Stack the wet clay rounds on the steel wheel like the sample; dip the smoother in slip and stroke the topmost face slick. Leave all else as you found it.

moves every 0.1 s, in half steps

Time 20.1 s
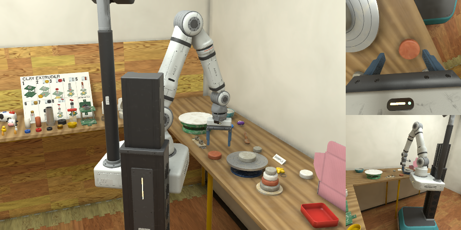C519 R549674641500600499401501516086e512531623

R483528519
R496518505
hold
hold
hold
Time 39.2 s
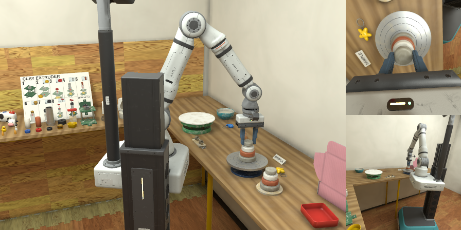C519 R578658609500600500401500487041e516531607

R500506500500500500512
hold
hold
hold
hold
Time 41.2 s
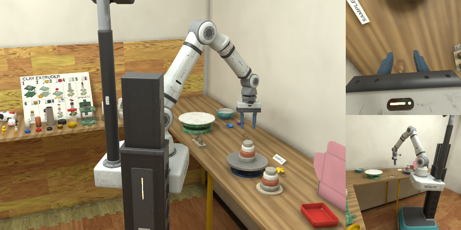C519 R589661664499599489400500502046e527541633

R519530600496506500500
R519532600496506500500
R519532600496506500500
R520536598496506500500
R518538593496506498500
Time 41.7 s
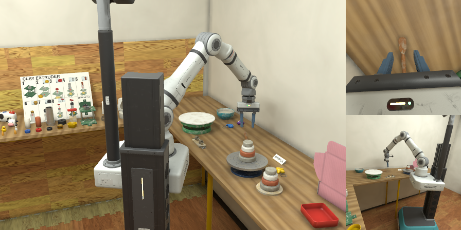C519 R594670691498599484400500508046e536556651

R514540581498506499500
R510536552498504499500
R505530524500502500500
R502516505
hold
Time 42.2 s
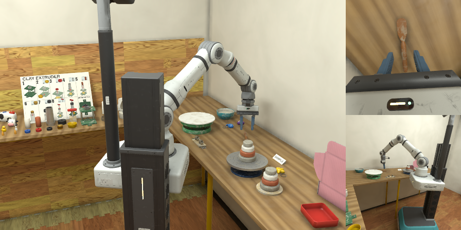C519 R596677701498599483401500510046e539566660

R500500500
hold
R500502500500500500490
R501514498
R501530498
R498540499
R498544499
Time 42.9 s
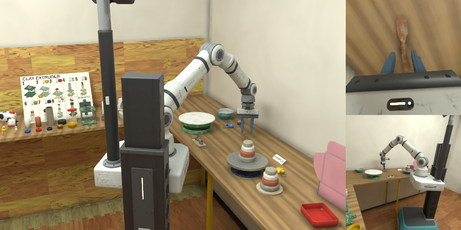C519 R596682701498599483401500510036e541569661

R498540499
R500530500
R500516500
hold
hold
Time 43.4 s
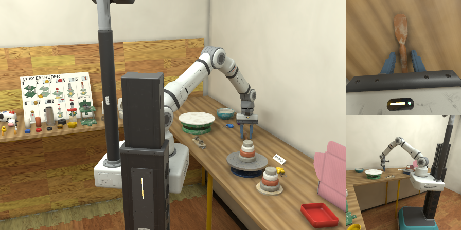C519 R595689701498599483401500510036e543573663

R500498500500500500464
hold
hold
hold
hold
hold
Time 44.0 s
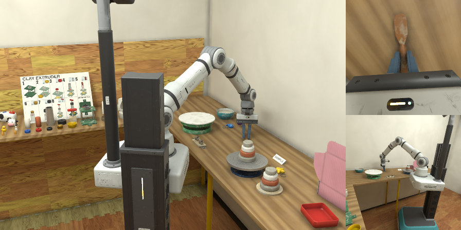C519 R595689701498599483401500510015e543573663

hold
hold
R500486500
R499470506
R497448523507500499500
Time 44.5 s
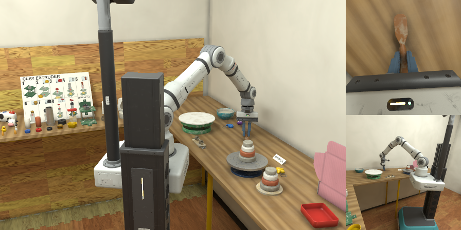C519 R595685702498599484401500510015e542571662

R494434543512500497500
R490430568518498495500
R486438586519496496500
R485452598521496496500
R485460603524498495500
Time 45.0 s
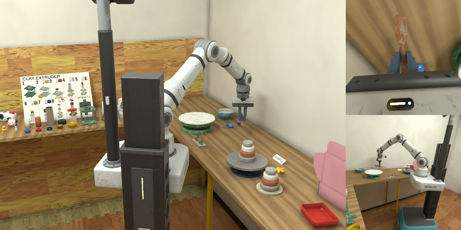C519 R592669722502600500400502508015e535565663

R483466606524498495500
R483470608524496495500
R484476611524496495500
R484478609524496495500
R483480608524498495500
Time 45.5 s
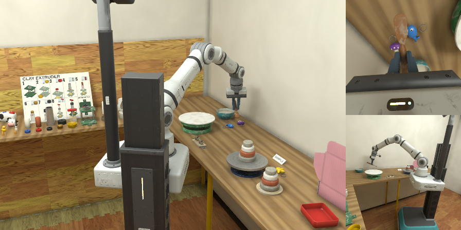C519 R588662751506597521400505506015e531569670

R480482609526498496500
R482486610527496494500
R482488610527496494500
R482488610526496496500
R481492612526496496500
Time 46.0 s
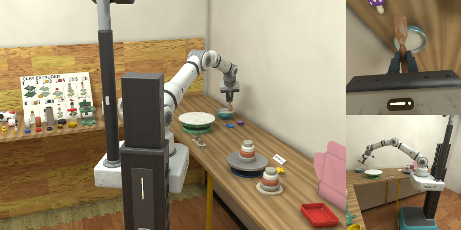C519 R583658780509590543400508504015e528579679

R482498610526496496500
R482504604524498495500
R488516580519498496500
R492530553512498497500
R498540525507500499500
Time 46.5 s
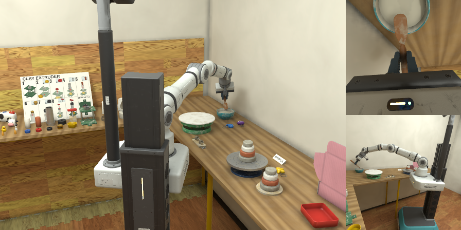C519 R579663801511581557401510504015e527597689

R499544508
R500540500
R501530498
R501518498
hold
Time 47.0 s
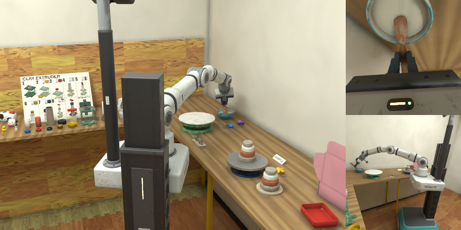C519 R579671802511581558401510504015e527602690

hold
hold
hold
hold
hold
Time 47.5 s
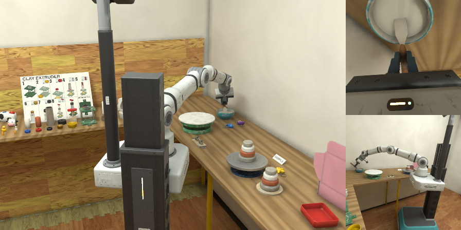C519 R579671802511581558401510504015e527602690

hold
R500486500
R500470500
R500454500
R501452494
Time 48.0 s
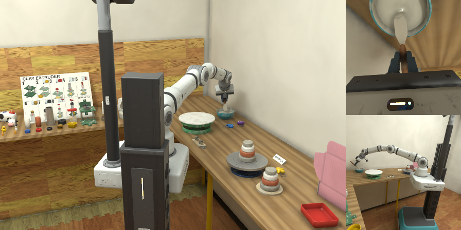C519 R579664802511581558401510504015e527599689

R500458471498500499500
R500468441496500500500
R500476412491502500500
R501482393487502501500
R500484386485502500500
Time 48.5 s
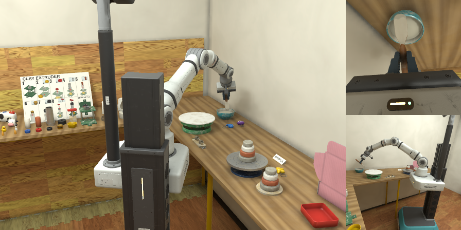C519 R579657785511584553401511505015e525577680

R498486385485504500500
R500488386487504501500
R500488386487504501500
R501488384485504500500
R500488386485502500500
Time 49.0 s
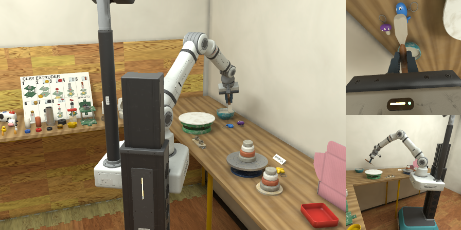C519 R579654752514590541401512507015e522557665

R502488387485502500500
R502488387487504501500
R500488386487504501500
R501488384484502502500
R503490385484502502500
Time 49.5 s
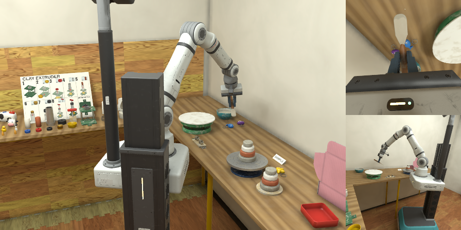C519 R579651722514594530401512508015e519544650

R504490388487504501500
R502488387487504501500
R501488384485504500500
R503490385485504500500
R502492387487504501500
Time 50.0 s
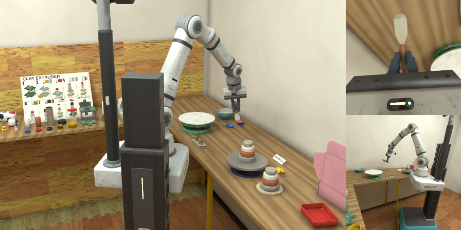C519 R579648692515597518401513510015e514535635

R502492387487502501500
R503492385485502500500
R503494385485504500500
R505496386487504501500
R505498386486504502500
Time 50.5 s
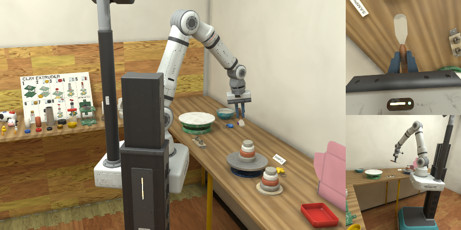C519 R579647662514599507402514511015e509530623

R503498385486504502500
R503502385487504501500
R502504387485502500500
R504510392485502500500
R504514403487504501500
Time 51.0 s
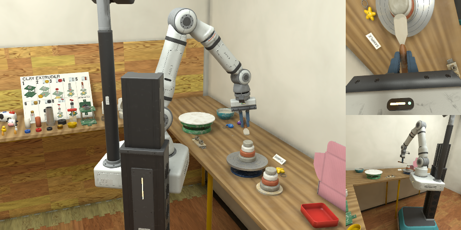C519 R579648633514599494402514512015e506528615

R503518429
R503516458
R502512481
R502504495498500499500
R500500500
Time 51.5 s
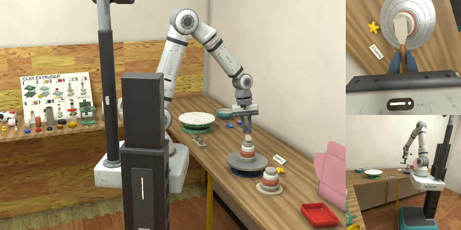C519 R580651625514599492402515512015e508528612

hold
hold
R502508501
R502514501
R500514500
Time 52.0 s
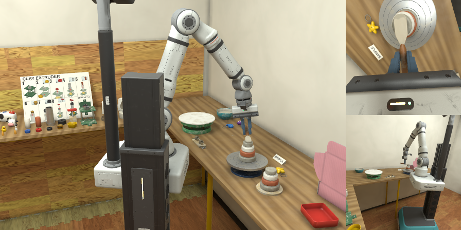C519 R580653625514599491402515512015e509529613

R500510500
hold
hold
hold
R500500509
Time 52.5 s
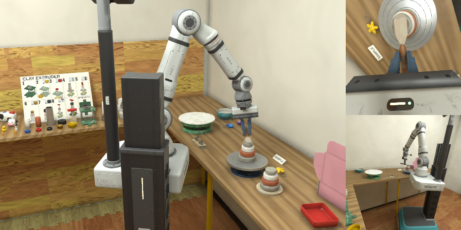C519 R580654625514599491402515512015e510529613

R502500516
R503500523
R503500528
R502502529
R502502529
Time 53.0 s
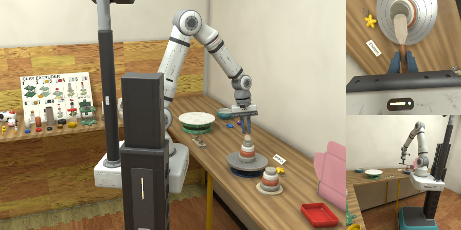C519 R580654631514599491402515512015e511530615

R502500525
R503498519
R505488498
R508480473
R506490448
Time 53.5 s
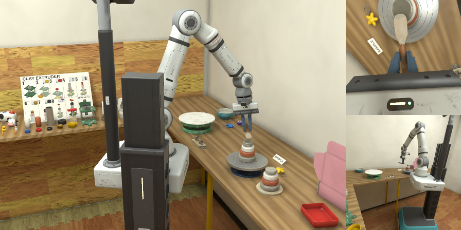C519 R582651630514599492402515512015e510529615

R504504436
R503514458
R502512490
R501508513
R503502523
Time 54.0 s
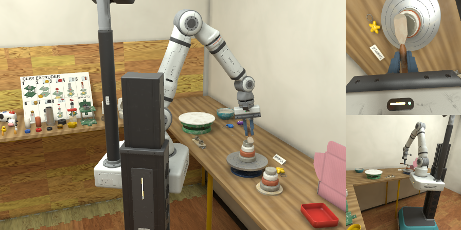C519 R582654625514599491402515512015e511530613

R503500528
R504500530
R502500529
R501502527
R502502525
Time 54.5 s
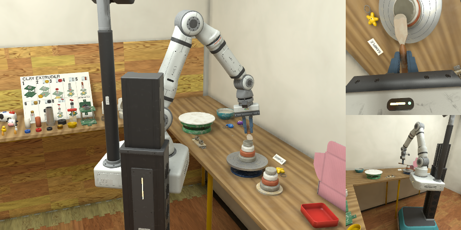C519 R583654632514599491402515512015e513530616

R502498521
R491488500
R478480475
R472488450
R471504441
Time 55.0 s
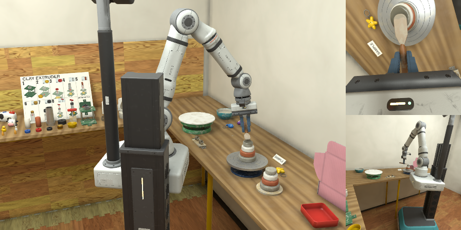C519 R579652627514599492402515512015e508529614

R482514461
R493514490
R501508513
R503502523
R503500528
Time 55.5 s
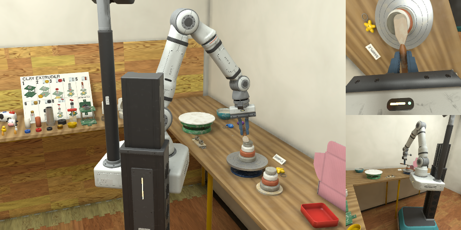C519 R577654627514599491402515512015e508529614

R503502528
R502502529
R502500529
R504500526
R504498521
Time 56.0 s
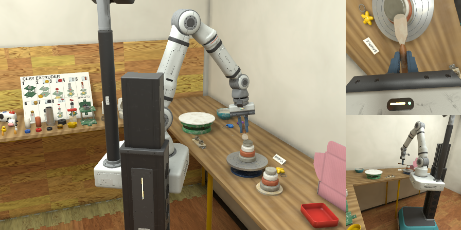C519 R578654634514599491402515512015e509529616

R504484521
R502472521
R501478513
hold
hold
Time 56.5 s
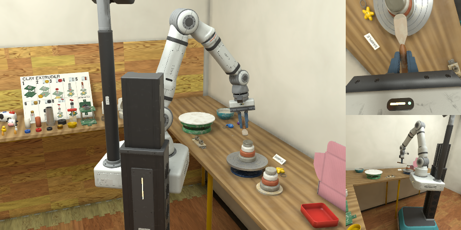C519 R579650638514599491402515512015e508529617

hold
R504502511
R508508526499500502500
R513518550498500504500
R519526570498500505500
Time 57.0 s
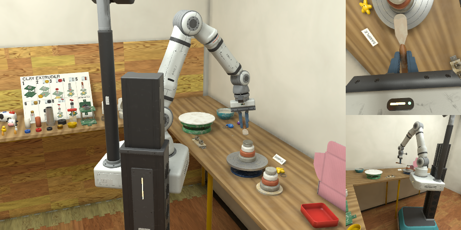C519 R581653645512599491402513512015e511530620

R522534584498500505500
R523540591498500505500
R525542592498498505500
R525544592497498507500
R524544589497500507500
